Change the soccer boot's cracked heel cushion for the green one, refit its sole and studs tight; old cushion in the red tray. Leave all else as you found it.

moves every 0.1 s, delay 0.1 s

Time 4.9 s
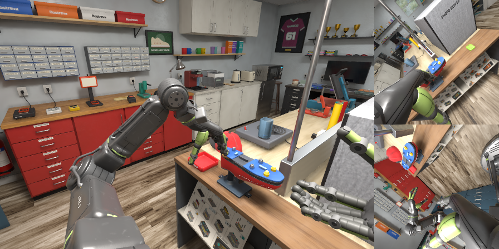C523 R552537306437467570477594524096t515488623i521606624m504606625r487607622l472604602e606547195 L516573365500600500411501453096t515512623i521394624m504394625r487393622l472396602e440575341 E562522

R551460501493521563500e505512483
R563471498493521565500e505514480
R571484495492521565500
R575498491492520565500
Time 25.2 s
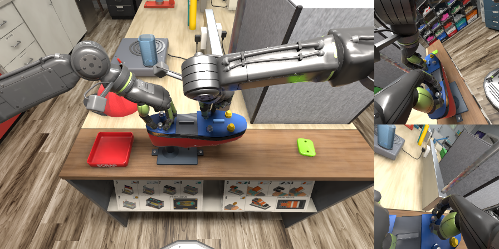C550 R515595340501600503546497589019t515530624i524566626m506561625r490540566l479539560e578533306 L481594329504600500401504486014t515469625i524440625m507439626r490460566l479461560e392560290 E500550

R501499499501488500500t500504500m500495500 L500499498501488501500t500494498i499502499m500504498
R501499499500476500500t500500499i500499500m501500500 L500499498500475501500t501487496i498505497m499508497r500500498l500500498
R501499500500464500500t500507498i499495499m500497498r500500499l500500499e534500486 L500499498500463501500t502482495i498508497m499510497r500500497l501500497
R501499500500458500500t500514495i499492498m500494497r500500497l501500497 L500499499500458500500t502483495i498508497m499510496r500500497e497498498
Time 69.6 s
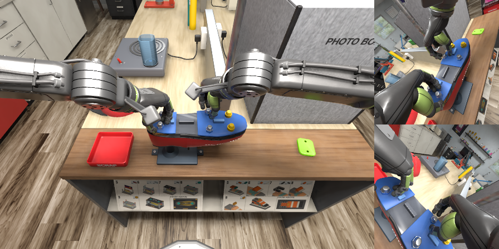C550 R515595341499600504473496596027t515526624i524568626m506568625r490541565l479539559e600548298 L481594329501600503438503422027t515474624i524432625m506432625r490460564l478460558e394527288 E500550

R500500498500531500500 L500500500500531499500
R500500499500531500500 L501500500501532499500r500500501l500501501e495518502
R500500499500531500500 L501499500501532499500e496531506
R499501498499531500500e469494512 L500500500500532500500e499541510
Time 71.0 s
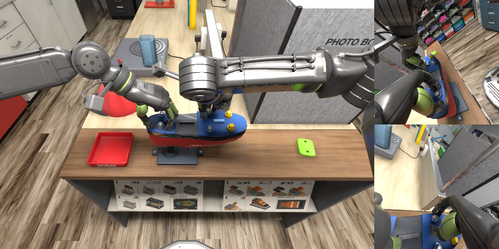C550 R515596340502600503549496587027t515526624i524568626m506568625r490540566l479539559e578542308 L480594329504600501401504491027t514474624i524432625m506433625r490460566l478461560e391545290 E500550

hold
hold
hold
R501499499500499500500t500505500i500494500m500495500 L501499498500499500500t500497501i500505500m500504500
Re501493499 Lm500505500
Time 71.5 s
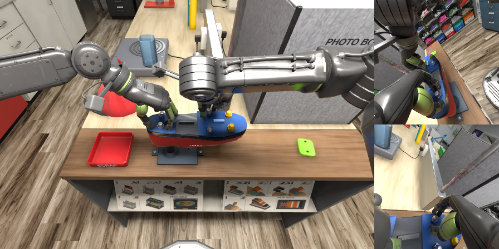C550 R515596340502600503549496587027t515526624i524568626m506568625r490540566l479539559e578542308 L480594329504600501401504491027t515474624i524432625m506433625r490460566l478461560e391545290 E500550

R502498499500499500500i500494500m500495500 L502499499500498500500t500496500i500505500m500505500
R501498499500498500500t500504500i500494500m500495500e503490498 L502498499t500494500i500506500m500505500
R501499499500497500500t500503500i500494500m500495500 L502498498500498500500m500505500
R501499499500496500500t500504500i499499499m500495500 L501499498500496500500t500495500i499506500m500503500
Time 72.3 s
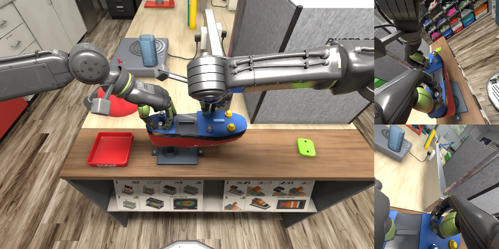C550 R515595340502600503534497594013t516532624i525560626m506560625r490540565l478539559e581538306 L481594329503600501404503474013t514468625i524440626m507439626r490460566l479461559e390544288 E500550

R502499499500466501500t501513496i498491497m500494498r500500497 L501499498500465500500i498507497r500500497l501500497
R502499499500464500500t502515495i498491497m500495498r500500497l501500498 L501500498500464501500t501490497m500507497r500500497l501499497
R501499500500463500500t502516494i497490496m500494497l500500498 L501500499500462501500t501489496i498508497
R501499500500463500500r500500497l500500498 L501499499500461500500t501487496m500508496r500500497l500500498
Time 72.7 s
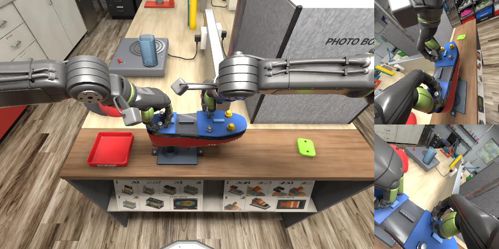C550 R515595340500600503483497599011t516533624i525559626m506559625r490540561l479539555e594540301 L481594329502600503429503429011t515467624i524440625m506440625r490460562l479460555e389539287 E500550

R502499500500463501500t501515495m500495498l500500498 L501499499500461500500t501485495i498509497m500509496r500499497l500500498
R501499500500463501500i498489496r500501497l500501498 L501499500500462500500l500500498
R501499500500462501500e512503491 L501499500500462501500r500499498l500499498
R501499500500462500500 L501499499500461501500i499509497m500508497r500499498
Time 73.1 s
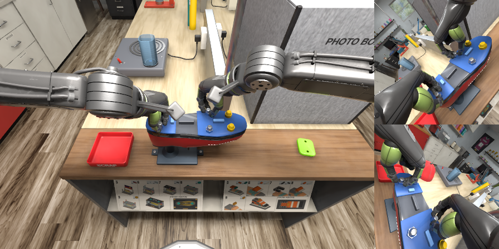C550 R515595341498600502434497575011t515533624i524560626m506559625r490541558l479540553e604543294 L481594329501600504479504402011t515467624i523441625m506440625r490459558l479460553e397538294 E500550

R501499500501463500500r499501499l500501499 L501499500500461501500
R500500500500463501500e495523505 L501499500500462501500e540496519
R500500500500461500500e487537511 L502500499499459501500r500499499l500499499e543488516
R500499500499455500500m500494497r500501499l500501499e475543517 L501500500499454501500e549473511
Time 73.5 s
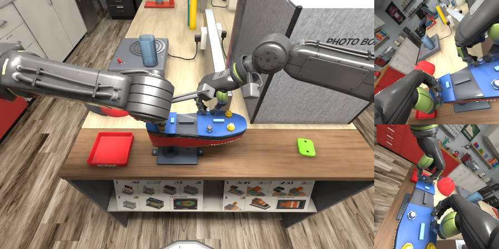C550 R515595341497600501404497528011t515533624i524560626m506559625r490542557l478541552e604547294 L481594329499600504536504407011t515467624i524441625m507440625r490459557l478459552e413536303 E500550

R500499499499456500500 L501499500500455501500e548463504
R500498499500472501500 L501497500500471501500e532471499
R500495499500490500500 L500494499e512482496
R500492498t502512497i498490497m500495498r500501500 L500492499e503486495
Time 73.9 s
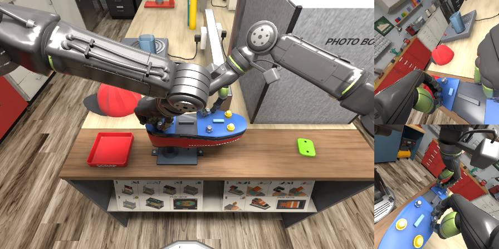C550 R515595341496600499402496478011t515534624i524560626m506559625r490542556l478542551e595559300 L481594329496600502577504436011t514467624i524442625m507440626r490458556l478459551e431524305 E500550

R500489498t502514496m500494498 L500490499500500499500e501487495
R500487499t503513496i498491497m500495498 L500488499e500485494
R499486499t503510497i498492498m500496499 L499487499t500489497i499505499m499506497r499499499e501486494
R499487499 L499487499e501487494
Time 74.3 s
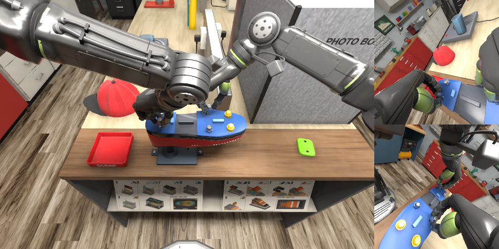C550 R515590341496600499402496478011t514533624i524559626m506559625r490543556l478542551e594557301 L482589329497600503577504436011t515467624i524442625m507440626r490458556l478459551e432518303 E500550

R499488499i498492497 L499488499e501489494
R499493499t502511497 Li498505498e501494497
L500497499
R499499499
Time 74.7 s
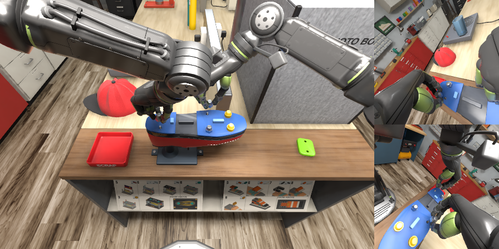C550 R515587341496600499402496478012t515532624i524559626m506559625r490543556l478542551e594555301 L482586329497600502577504436011t515467624i524441626m506440625r490457556l478458551e432513301 E500550

L499499499
hold
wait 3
L499499499
R499499498 L498499499
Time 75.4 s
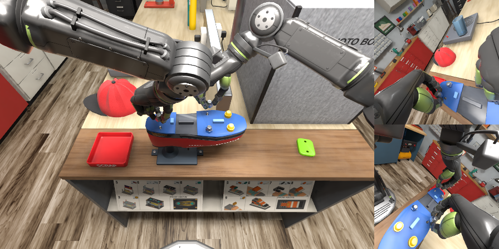C550 R515587341496600499402496478012t515532624i524559626m506559625r490543556l478542551e594555301 L482586329497600502577504436011t515467624i524441625m506440625r490457556l478458551e432513301 E500550

hold
hold
R501498500500501500500 L498499500500501500500t499489496i499506498
R509496502500506500500t502509498i499494498m500498499 L492497504500508500500t498491497i499505498m501504498
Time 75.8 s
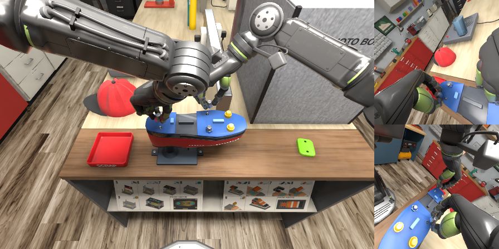C550 R515587341496600499402496478012t515532624i524559626m506559625r490543556l478542551e594555301 L481586329497600502577504436011t515467624i524441625m506440625r490457556l478458551e432513301 E500550

R520495505500513500500t502507498 L484495511500517500500t498493498i499504499m501503499
R535495508501522500500t502506498i499495498m500499499 L472496520500529499500t499494498i500503499
R546500511501530500500i499495499r500499501l501499501 L464500525500539499500t500495499i500502500m500503499r500500501l500500501e434511478
R546514511500530500500t502505499i499496499 L465513524500544499500t501495499r500500502e433521474
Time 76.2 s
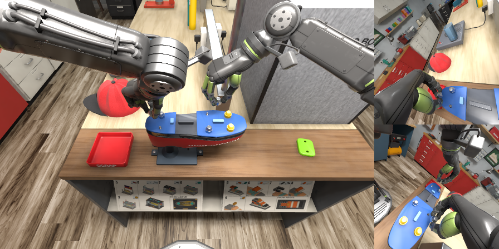C550 R524586343496600500400496498012t515532624i524559626m506559625r490543556l478542551e601554296 L474585334498600503559503419012t513468624i524441625m507439626r490457556l478458551e419514297 E500550

R539531509500525500500m500499500r500499502l501499502 L471528520500545499500i499502499r500501502l501500502e441531476
R528546507500517500500i498495498 L481545512501541499500t501494499e456538483
R518554505500511500500 L490555505501536499500e471538491
R513559503500508499500 L495561501500535499500e480537495
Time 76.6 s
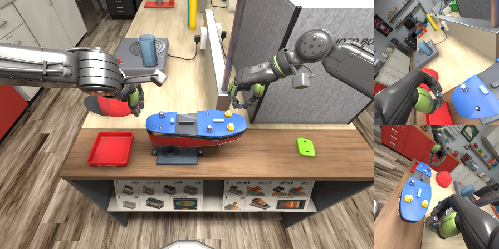C550 R541598348496600501406496534013t516532624i524559626m506559625r490542558l479541553e614558285 L463596344500600503499503400013t513468624i524441625m506439626r490458558l478459553e395525288 E500550

R512557502500508500500 L496559501501534499500e484539496
R512556501500508500500 L495558500501531499500e489541498
R511551501501507500500 L496554500500528499500e499533504
R506540500 L497542500500519499500
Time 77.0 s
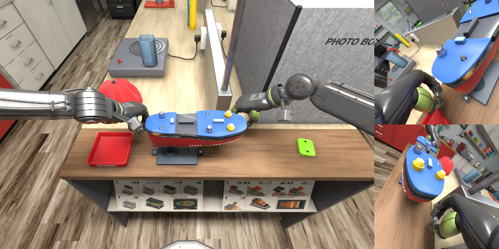C550 R546623349496600501411496546013t516531624i524559626m506559625r490542558l479541553e616567280 L460622345501600503452503412013t514468624i524441625m506439626r490458558l478458553e388542286 E500550

R503528500501502500500 L499529500501509499500
R501518500 L500519499t501496499r500500501l500501501
R500512499 L500512498i500502500
R500505499 L500506499r500500502
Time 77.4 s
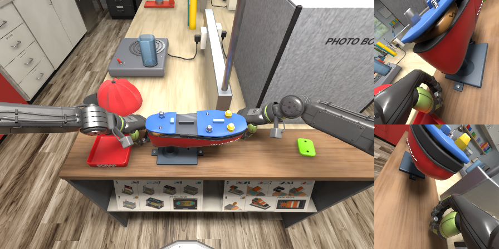C550 R548637350496600502413496550013t516531624i524559626m506559625r490542558l479541553e614573279 L459636345502600503436503423013t514468624i524441625m506439626r490458558l478459553e389549288 E500550

L500503499500500500500l501500501
Li499502499
Lt501495499
Li499502499r500500499
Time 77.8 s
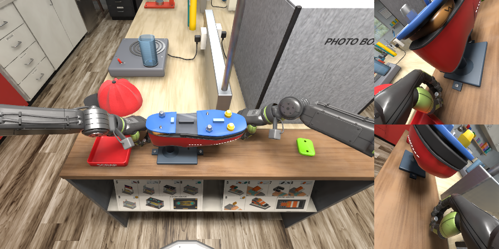C550 R548638351496600502413496550013t516532624i524560626m506559625r490542558l479541553e614573280 L460637346502600503436504423013t514468624i524441626m506440625r490458560l479459554e390550289 E500550

Rt500506499i499496499 Ll500500499
hold
hold
R499501498t500503499i500497499m500500499 L499502499t501497499i500501499m500502499
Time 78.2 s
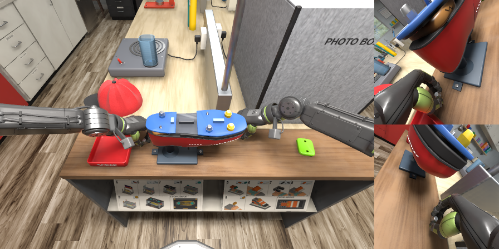C550 R549638351497600502413496550013t516532624i524560626m506559625r490542558l479541553e614573280 L460637346502600503436504423013t514468624i524441625m506440625r490458559l478459554e390550290 E500550

R499499498t500499500i500499500m500499500 L499500499t500499500i500501500m500501500l500500501
R500498499t501497500i500502500m500502500 L500499499t500502500i500498500m500498500
R500497499t501496500i499504500m500504500 L500498499t499505500i500496500m500495500
R500496498t500492500i500510499m500510500r500500502l500500501 L500497498t500509500i500490500m500491500r500500502l501500501
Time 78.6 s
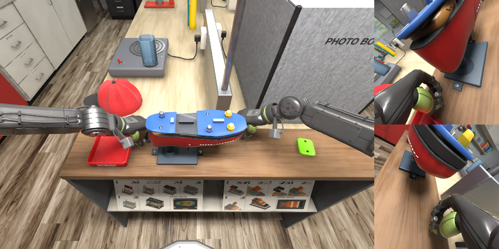C550 R548638350497600502413496550015t516531624i524561626m506560625r490542558l479541553e614573280 L460637345502600503436504423014t514469624i524440625m506439626r490458559l478459554e390550289 E500550

R499494498500500500500i500509499r500499505l500499504 L500495498t500509500m500492500r500500503l500500502
R499483498500502500500t499497500i500505500 L500486499500501500500t501503500m500496500
R499470499500505500500r500499504l500500503 L499476499500503500500i499499500r500500502l500500502e497488496
R497456498500513500500r500499503l500500502 L499463500500508500500r500500502e492484491
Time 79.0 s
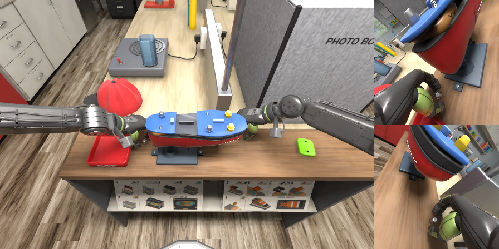C550 R548636350497600502413496550031t516524624i524570625m506569625r490541562l478540556e615571279 L460635345502600503436504423031t514477624i524431625m506430626r490458561l478459556e389548288 E500550

R494446495500521500500r500500502 L499454499500514500500r500500502l500500502e490484488
R492440494500526500500r500500502 L499447501500519500500e493485490
R492442493499529500500l500499501 L499448499500523500500r500501501
R490438493500531500500 L501444499500525499500r500501501l501501501
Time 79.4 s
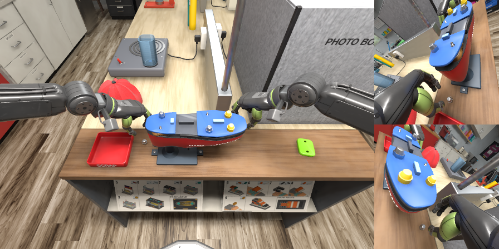C550 R546613348498600503431496572031t515524624i524570626m506570625r490540565l478540558e619562277 L459616345502600502423503436030t515476624i523431625m506430626r490458564l478460558e385541284 E500550

R486437490500534500500 L501443499500526499500
R473452481499535501500l501500501e479478528 L508448498500530500500r500501501
R458475470499534501500 L521458494499537500500e523494524
R449491463499532500500 L533474491499541500500e534496533
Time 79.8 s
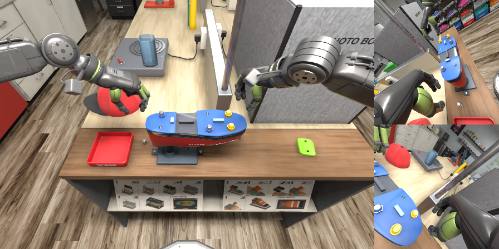C550 R542590345499600504467496594031t515524624i524570626m506570625r490540566l478539559e615553284 L460594345503600502406504465030t515476624i523431625m506430626r490459565l478460559e386539284 E500550

R447498461499530500500 L541489489500542500500e542500536
R456501467499524499500e440486539 L537499489500535500500
R469500475499517499500e452481525 L527500491500525499500
R482500483499510499500e470483513 L515498494500514499500
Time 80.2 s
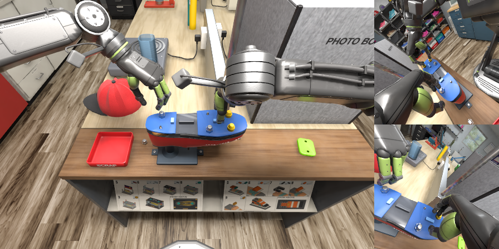C551 R519586329500600504515496599031t515524624i524570626m506570625r490540566l479539560e592546302 L476585341503600499404503529030t515476624i523431625m506430626r490460566l479460559e402538297 E500550

R491500491500504500500e487488505 L506497497500506500500
R498502497499501500500e496491500 L502502498
R500499499e500492499
R500499499e500494499
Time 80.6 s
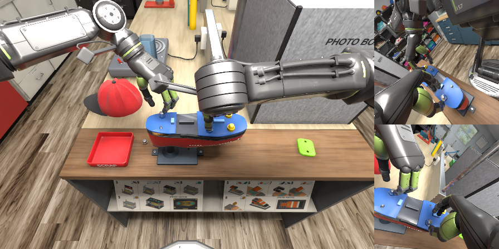C550 R515587325501600504525496597031t515524624i524570626m506570625r490540566l479539560e584541305 L480586339504600498409504542030t515476624i523431625m506430626r490460566l479460559e407540300 E500550

hold
hold
hold
hold
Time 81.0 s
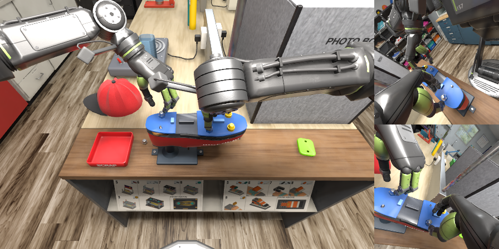C550 R514587325501600503525497597031t515524624i524570626m506570625r490540566l479539560e584539305 L480586340503600498409504542030t515476624i523431625m506430626r490460566l479460559e407539300 E500550

hold
hold
R501500499 L501499499
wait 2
R501501498t500501500i500498500m500499500 L501501499t500499500i500501500m500502500
R502510497t500503500i500497500r500500499e502498499 L501509499t501497500
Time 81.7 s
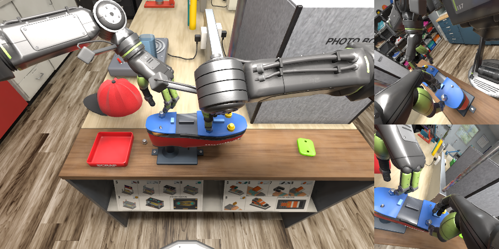C550 R515587325501600503525497597031t515524624i524570626m506570625r490540566l479539560e584539305 L480586340503600498409504542030t515476624i523431625m506430626r490460566l479460559e407539300 E500550

R503519497t500506499i500496499m500498499r500500497l500500498e502498499 L501518499t501494499i500503499m500503499r500499498l500500498
R502518498t500502500m500499500r500500499l500499500e501502500 L501518499t500498500i500501500r500500501l500501500
R501514499t500505499i500497499m500497499r500500499l500500498e500507501 L501513499t500495499i500503500m500503499r500500499l500500499
R501507499t500501500i500500501m500500501r500500501l500500501e500504500 L500507499t499500500i500499500m500501500r500500501l501500501
